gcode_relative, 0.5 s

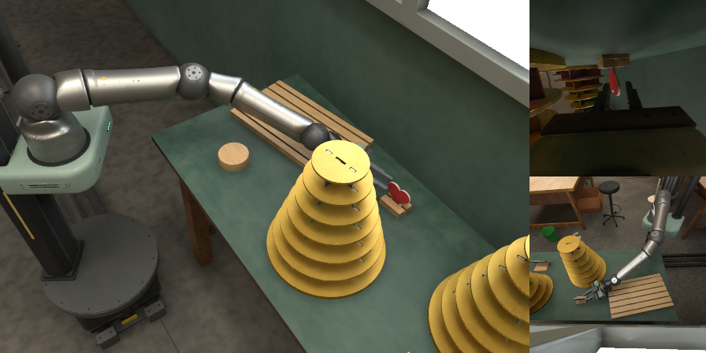R 913 -117 61, 81 -52 -28, 54 84 0, 27. Base. Camera 563 -940 1054, 2 65 -76, 100 -3 0

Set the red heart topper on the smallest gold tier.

G91 G1 X13.6 Y-10.3 Z-4.9
